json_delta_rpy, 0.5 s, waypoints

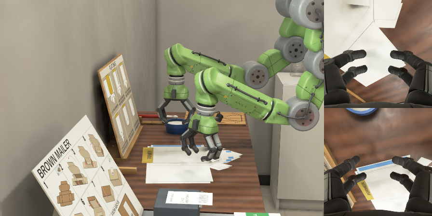R 511 -81 81, 0 0 -100, -99 14 0, 66, tips 18 -46 146, 18 36 138, -18 34 136, -18 -34 135. L 411 230 51, 11 -4 -99, -78 62 -11, 44, tips 18 30 131, 18 -30 130, -18 -30 131, -18 30 130. Base. Camera 359 1881 617, 10 -97 -24, -99 -10 0

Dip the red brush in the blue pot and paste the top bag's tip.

{"right": {"position": {"x": 11.8, "y": -81.7, "z": 2.4}, "rotation": {"roll": -0.2, "pitch": -0.2, "yaw": -21.8}, "grip": 0.30, "thumb": {"thumb_x": 0.0, "thumb_y": 18.7, "thumb_z": -16.1}, "index": {"index_x": 0.0, "index_y": -9.8, "index_z": -7.7}, "middle": {"middle_x": 0.0, "middle_y": -8.1, "middle_z": -5.5}, "ring": {"ring_x": 0.0, "ring_y": 7.6, "ring_z": -5.5}}, "left": {"position": {"x": -1.7, "y": 41.7, "z": 0.7}, "rotation": {"roll": -0.4, "pitch": 2.7, "yaw": -0.5}, "thumb": {"thumb_x": 0.0, "thumb_y": -0.1, "thumb_z": 0.7}, "index": {"index_x": 0.0, "index_y": -0.5, "index_z": 0.3}, "middle": {"middle_x": 0.0, "middle_y": -0.3, "middle_z": 0.1}, "ring": {"ring_x": 0.0, "ring_y": 0.3, "ring_z": 0.1}}}
